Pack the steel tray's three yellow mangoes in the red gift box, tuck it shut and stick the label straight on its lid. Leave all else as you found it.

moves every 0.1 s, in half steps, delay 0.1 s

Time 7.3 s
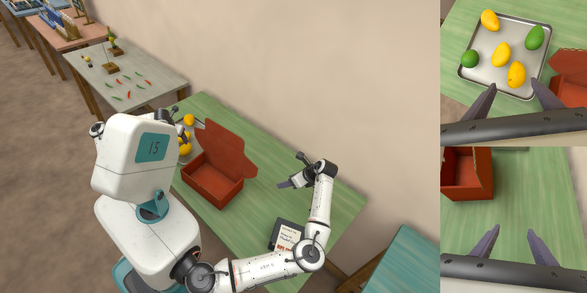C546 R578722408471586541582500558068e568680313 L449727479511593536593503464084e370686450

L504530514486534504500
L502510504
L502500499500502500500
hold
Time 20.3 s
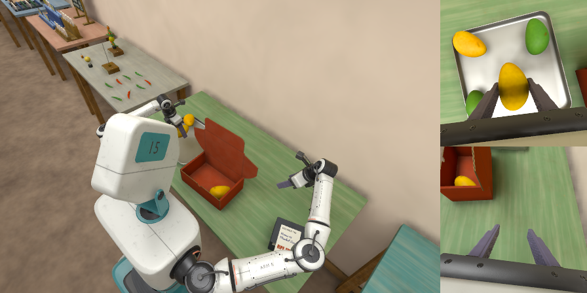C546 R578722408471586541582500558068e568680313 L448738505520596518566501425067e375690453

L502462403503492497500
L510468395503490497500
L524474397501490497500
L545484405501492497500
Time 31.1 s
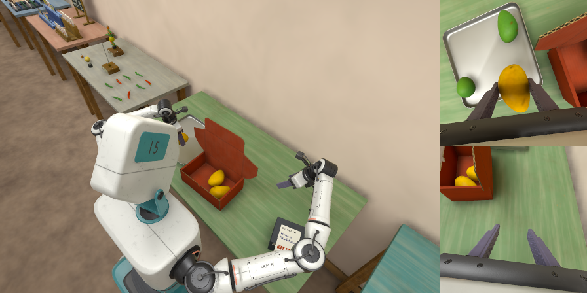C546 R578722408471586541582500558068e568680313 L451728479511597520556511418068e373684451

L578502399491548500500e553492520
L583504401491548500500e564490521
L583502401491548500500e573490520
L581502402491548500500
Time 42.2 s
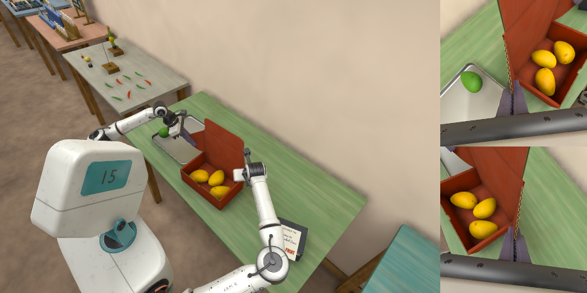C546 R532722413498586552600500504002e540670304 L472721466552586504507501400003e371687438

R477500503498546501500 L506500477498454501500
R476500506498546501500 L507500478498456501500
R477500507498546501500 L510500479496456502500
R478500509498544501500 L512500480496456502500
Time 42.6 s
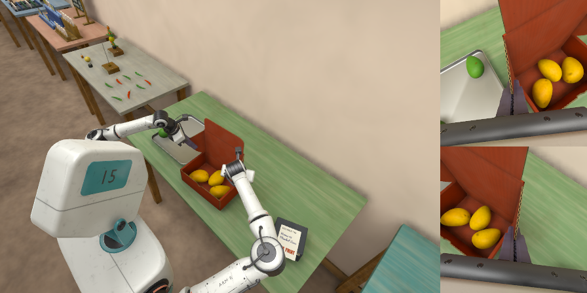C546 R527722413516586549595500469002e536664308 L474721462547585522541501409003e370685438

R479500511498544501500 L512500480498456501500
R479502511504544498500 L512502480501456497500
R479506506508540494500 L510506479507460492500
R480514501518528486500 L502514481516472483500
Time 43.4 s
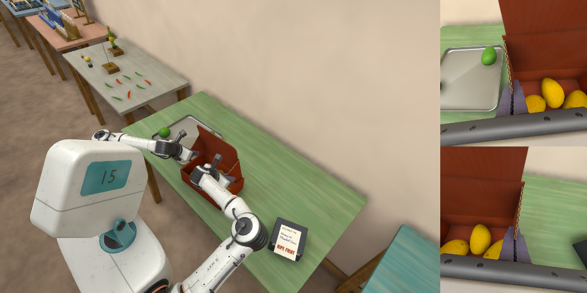C546 R519726414554565553569503427002e525658321 L475726454547565559580497440003e371691438

R490528489528498472500 L491530491530502476500
R493518495516498483500 L495518494518502486500
L498506496
hold
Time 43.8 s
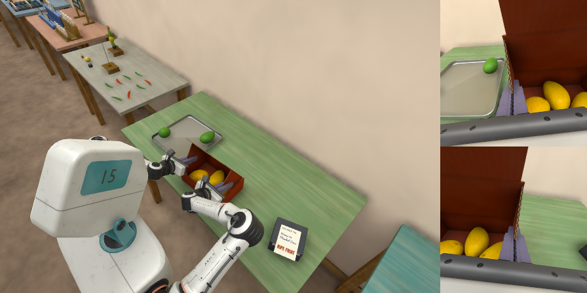C546 R518731412562545564570504429002e523661326 L474731452557545569578496438003e367696436

hold
L502502499498502501540
L500502500498502501540
L500502500499502503540
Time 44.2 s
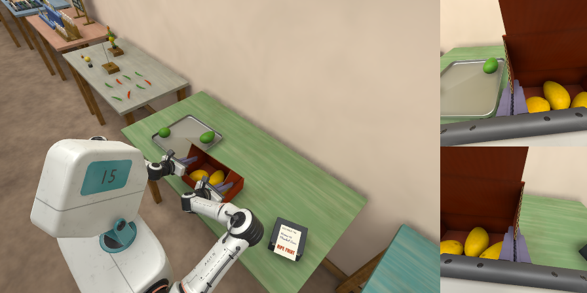C546 R518731412562545564570504429002e523661326 L473731452557545569578496438003e367695436

L500500500499500503540
L501498502500500500519
hold
hold
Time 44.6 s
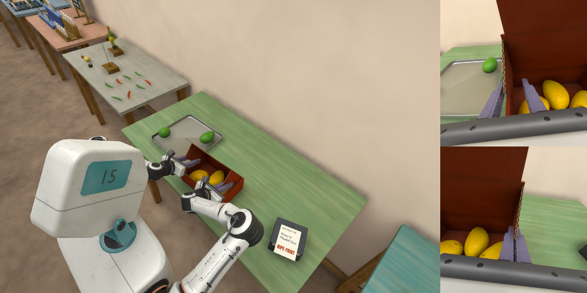C546 R518731412562546564570504429002e523661326 L474731452557546568578496438043e367695436

hold
L496500497497500504500
L478496482487504518500
L456490466473512532500
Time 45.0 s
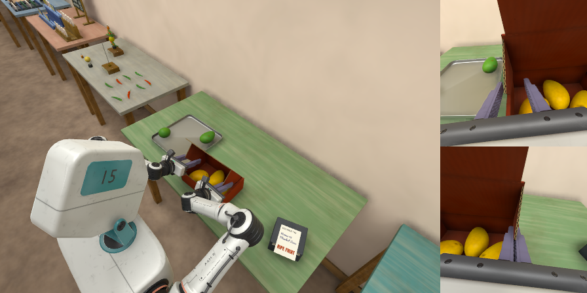C546 R518731412562546564570504429002e523661326 L473731451556547568578497438051e367695436

L446488465470518533500
L445486476473522527500
L443484507481532521500
L442484536489540514500
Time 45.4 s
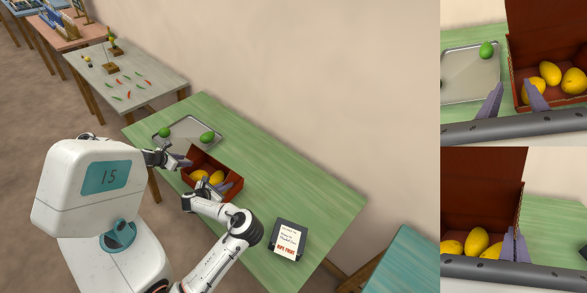C546 R518731412562546564570504429002e523661326 L463728445550571550570500429051e357688433

L444480549493544508500
L452476547494546505500
L486464534495552498500
L523450519495560491500
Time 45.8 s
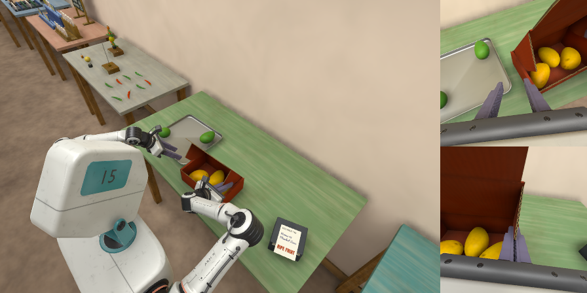C546 R518731412562546564570504429002e523661326 L451724454557577527544500410051e339686423

L547444512495564487500
L554440509496566484500
L555438506496566484500e586492546
L553438507496562484500e602486547
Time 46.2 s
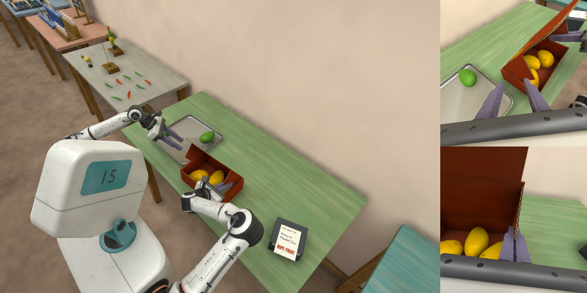C546 R518731412562546564570504429002e523661326 L459711458569572494497494400051e348686429

L547442508497556486500
L540448509497552486500
L541452501498548487500
L548454489499542489500
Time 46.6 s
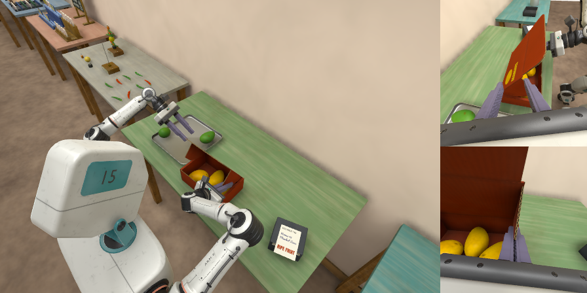C546 R518731412562546564570503429002e523661326 L469698459566563460453494412051e373682438

L555456467498530492500
L562466441500514496500
L565474424
L565476420500498500500
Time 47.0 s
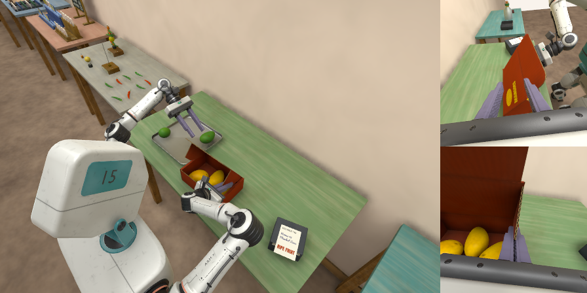C546 R518731412562546564570503429002e523661326 L481689451558559444433497426051e394677439

L549488428
L516510443
L490532458e451516505
L478546471e448520504
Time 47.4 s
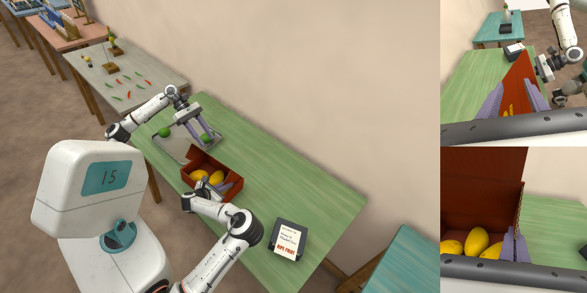C546 R518731412562546564570503429002e523661326 L491687435559559445433497426051e392679439

L483560480e461532502
L490572489e474534502
L503574505
L514570520
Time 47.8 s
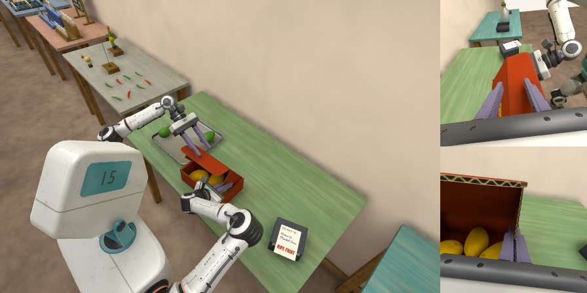C546 R518731412562545564570503429002e523661326 L488697430559558444433496426051e383684439

L515560521
L511534517
hold
L499510507
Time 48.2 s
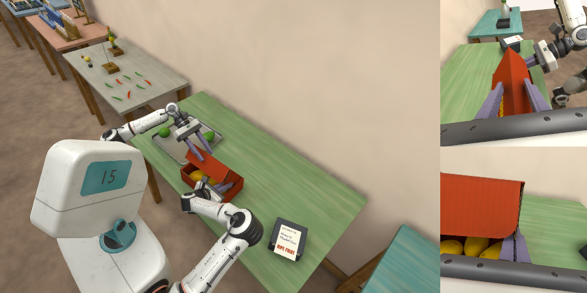C546 R518731412562545564570503429002e523661326 L490707432559558443433496426052e385688439

hold
R500500500499500503526
hold
hold
hold
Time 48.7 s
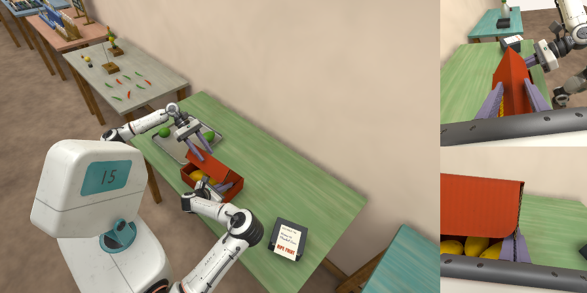C546 R518731412562546564570504429002e523661326 L490707432559558444433496426052e385688439

hold
R501502502
R494500492491498505500
R477496469474492515500
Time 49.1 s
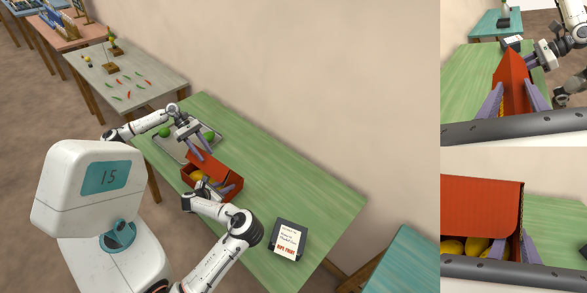C546 R517731412562546564570504429028e523661325 L490707432559558444433496426052e385688439

R470490450464486523500
R474486444465482524500
R494486445471474522500e541472414
R528482445480464514500e556486381
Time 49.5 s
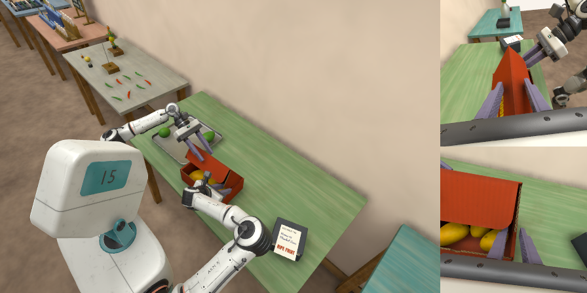C546 R512729403548568556577499436028e528654315 L490707432559558444433496426052e385688439

R552480444488456508500e561504359 L496516500507498496500
R562482441489452505500e549516354 L486530489521498485500
R550482452493462504500 L477542480530500476500
R524490477496482502500 L473548478533500472500
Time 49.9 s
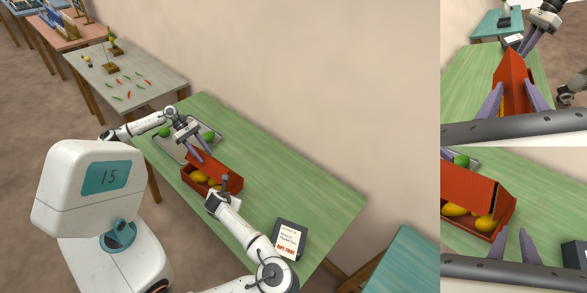C546 R521725390524577559593500463028e540654286 L489709431563558448433505426052e379690439

L475552481533500472500
R500502504499500498500 L478554484533500472500
L480556488534500474500
L484556490534500474500
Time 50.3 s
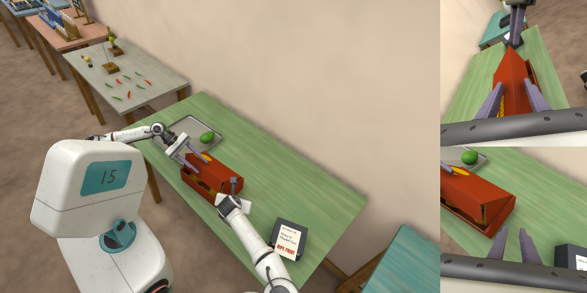C546 R524723387518578560596500471028e541656279 L484719425576553462438538431052e361694435

L488546495528498479500
L493526499515498490500
hold
hold
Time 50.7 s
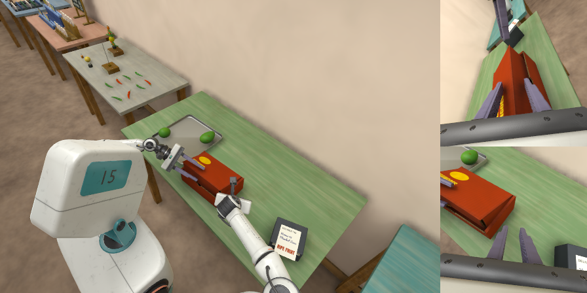C546 R524723387518578560596500471028e541656279 L482727423584547472447559439052e351695430

L498504505
R500500500
R503500496501500502500 L498504505499500503510
R523506470506502517500 L494502501488500513500
R547512438514504536500 L489500497476500523500
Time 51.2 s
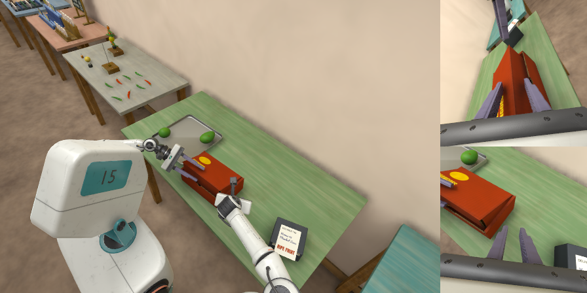C546 R524723387518578560596501471028e541656279 L482728422583547471446558439053e351695430

R559514423518506545500 L490500494471500531500
R558512421519506546500 L492502493468500530500e538496517
R559510423519506546500 L493508495466500531500e538494517
R559510423516506545500 L495512496466500531500
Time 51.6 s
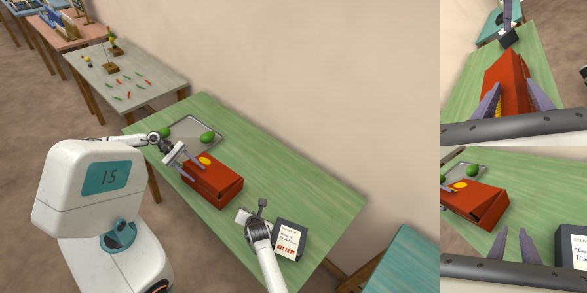C546 R536726371497572569589533469028e542672250 L480727421573555460437533430063e357695433

R559512423516506545500 L498514496468500530500
R559510423516506545500 L499518498470500529500
R559508423518506545500 L499526498476500523500
R560506424518506545500 L499534498485500514500
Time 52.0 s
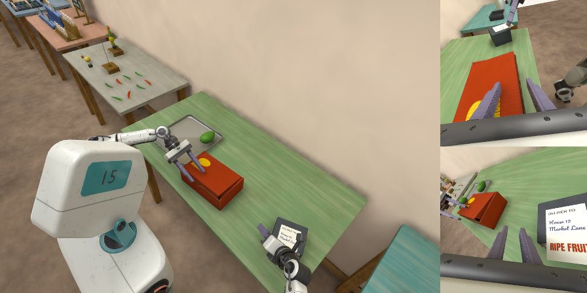C546 R551728351476555580566569472028e534686230 L479730421559558444433497426062e368696437

R560506424518506545500 L498526501493500508500
R562504423518506545500 L501508502
R564504423519506546500e512506514 L505478513505500504500
R563506425519506546500e518506527 L512452528513500509500
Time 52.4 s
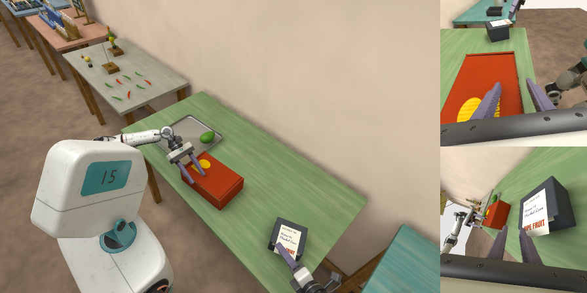C546 R563730336466536587541589480028e533688228 L479734421556558441433490426062e370697437

R562508428518508545500e527514540 L524450551523502515500
R556512438517506543500 L533466569531502520500
R529532483510504529500 L536474580536502522500
R500554527504502512500 L534476579536502522500
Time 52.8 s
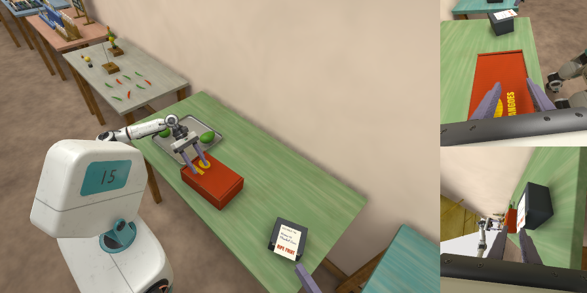C546 R577731320463510592508599493028e538692237 L484725431548572451433494426062e381689439

R490542530 L519482551523500515500
L506494517
hold
L500500500
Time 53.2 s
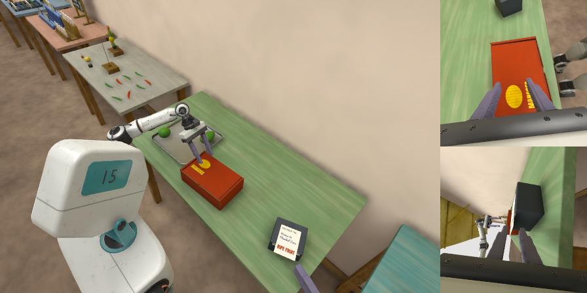C546 R577739323463506593502600495028e540696242 L488721442539585464433499426062e394682439

hold
hold
L500502500
L503502501
hold
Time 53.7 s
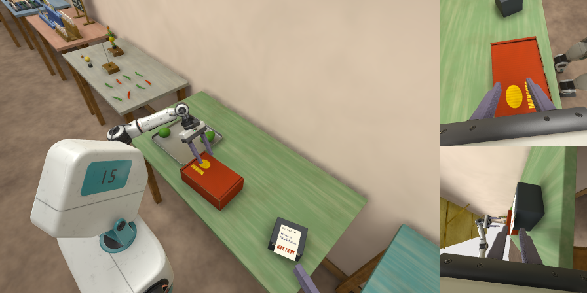C546 R577739323463506593503600494028e540696242 L488721442539585464433500426062e394682439

hold
hold
R494500514
R489502530
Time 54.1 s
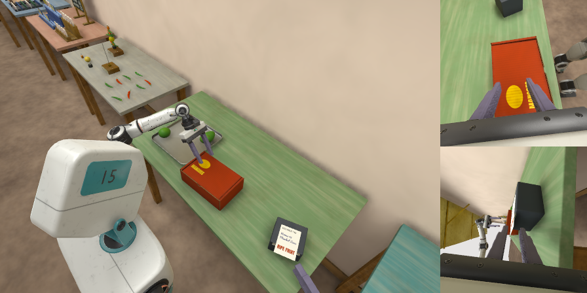C546 R577739324463506593503600494028e540696242 L488722442539585464433500426062e394682439

R487502536
R486502534
R485500532
R488500529
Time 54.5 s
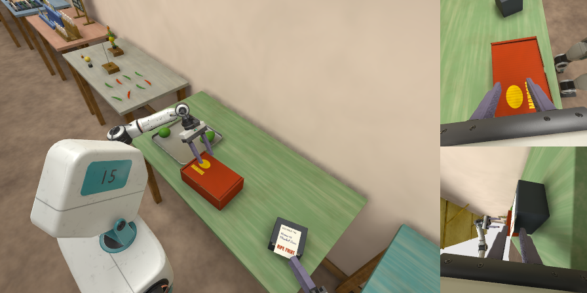C546 R573739332463506593503600494028e540696242 L488722442539585464433500426062e394682439

R494502519
hold
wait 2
R499500498500500500471 L500500500500500500460
L500500500500500500460
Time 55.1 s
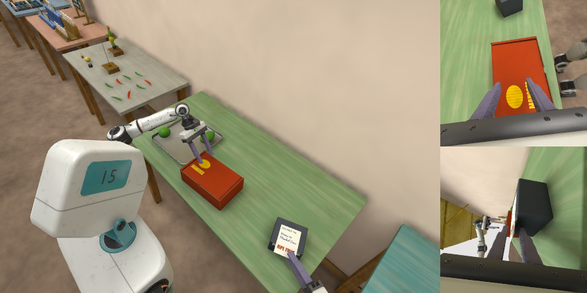C546 R572740335463506593503600494028e541696243 L488721442539585464433500426062e394682439

R500500500 L500500500500500500460
hold
hold
L500502500500500500460
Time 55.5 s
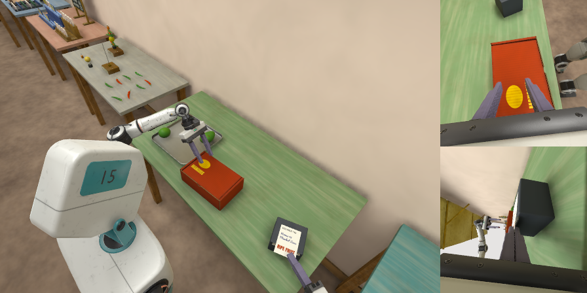C546 R572739335463506593503600495000e541695243 L488721442539585464433500426046e394682439

L500500500500500500476
hold
hold
hold
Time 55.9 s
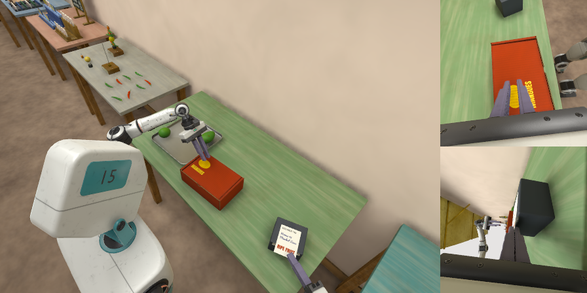C546 R572739335463505593502600495000e541696243 L488721442539585464433500426006e394682439

R498496496
R496478488
R492454479 L500500500
R489438470500500500500
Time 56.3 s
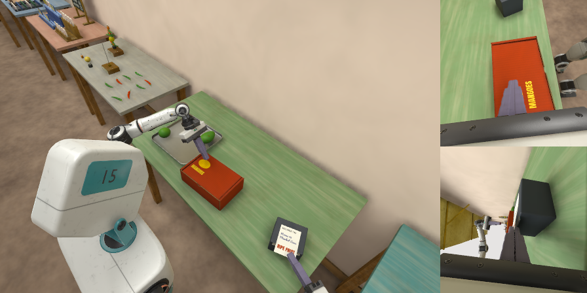C546 R572737334463506593502600494000e540694241 L489722442539585464433499426000e394682439

R482438478
R474442493498500501500
R463452519496504500500
R446468552491506500500
